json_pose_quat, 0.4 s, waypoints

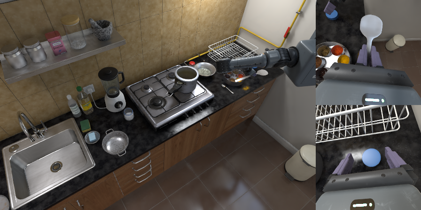R 603 -32 935, 64 36 -68, 49 -87 0, 94. L 301 167 1047, 18 -72 -67, -97 -24 0, 13. Base. Camera -941 1120 2197, 65 -6 -76, -11 -99 -1
{"right": {"position": [0.603, -0.032, 0.935], "rotation": [0.102, -0.887, -0.232, -0.385], "gripper": 0.094}, "left": {"position": [0.301, 0.167, 1.047], "rotation": [0.250, 0.721, -0.562, 0.319], "gripper": 0.013}, "base": [0.000, 0.000, 0.000]}

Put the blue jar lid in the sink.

{"right": {"position": [0.615, -0.029, 0.881], "rotation": [0.102, -0.887, -0.233, -0.385]}, "left": {"rotation": [0.250, 0.720, -0.562, 0.320], "gripper": 0.000}}
